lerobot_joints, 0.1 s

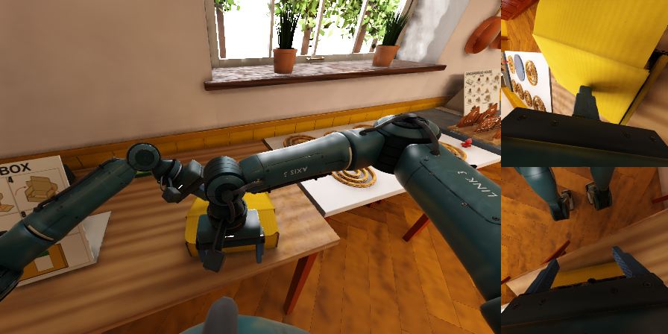R joints 92 16 -96 114 -84 83 -82, 312 2 120, -10 -1 -99, 1 100 -1, 100. L joints 56 35 -54 98 88 -75 51, 481 48 134, 2 -65 -76, 1 76 -65, 0. Torso joints 374. Base. Head -7 37. Camera 116 -11 516, 79 -10 -60, -12 -99 0
{"right_j1.pos": 92.4, "right_j2.pos": 15.9, "right_j3.pos": -96.3, "right_j4.pos": 113.8, "right_j5.pos": -84.3, "right_j6.pos": 83.5, "right_j7.pos": -82.4, "right_grip.pos": 91, "left_j1.pos": 56.5, "left_j2.pos": 34.7, "left_j3.pos": -53.9, "left_j4.pos": 97.6, "left_j5.pos": 88.2, "left_j6.pos": -74.8, "left_j7.pos": 50.6, "left_grip.pos": 0, "t1.pos": 373.6, "forward.pos": 0.0, "left.pos": 0.0, "turn_left.pos": 0.0, "pan.pos": -7.2, "tilt.pos": 37.1}

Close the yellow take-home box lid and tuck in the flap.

{"right_j1.pos": 90.5, "right_j2.pos": 15.7, "right_j3.pos": -98.1, "right_j4.pos": 112.6, "right_j5.pos": -86.8, "right_j6.pos": 82.0, "right_j7.pos": -83.0, "right_grip.pos": 91, "left_j1.pos": 54.5, "left_j2.pos": 35.5, "left_j3.pos": -54.3, "left_j4.pos": 99.2, "left_j5.pos": 87.3, "left_j6.pos": -73.6, "left_j7.pos": 50.3, "left_grip.pos": 0, "t1.pos": 373.6, "forward.pos": 0.0, "left.pos": 0.0, "turn_left.pos": 0.0, "pan.pos": -7.1, "tilt.pos": 37.1}
